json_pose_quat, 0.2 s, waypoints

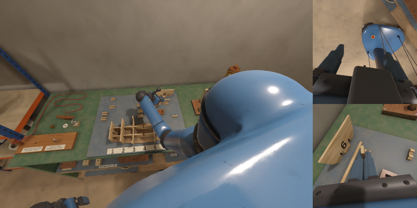R 527 -446 992, -4 -76 -65, -100 4 1, 5. L 271 281 985, 0 0 -100, 0 -100 0, 94. Base. Head -38 53. Camera 89 -46 1713, 47 -37 -80, -62 -79 0
{"right": {"position": [0.527, -0.446, 0.992], "rotation": [0.306, 0.631, -0.654, 0.284], "gripper": 0.005}, "left": {"position": [0.271, 0.281, 0.985], "rotation": [0.000, -1.000, 0.000, 0.000], "gripper": 0.094}, "base": [0.000, 0.000, 0.000], "head": [-0.663, 0.924]}

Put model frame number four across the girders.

{"right": {"position": [0.531, -0.413, 0.996], "rotation": [0.278, 0.681, -0.604, 0.306], "gripper": 0.000}}
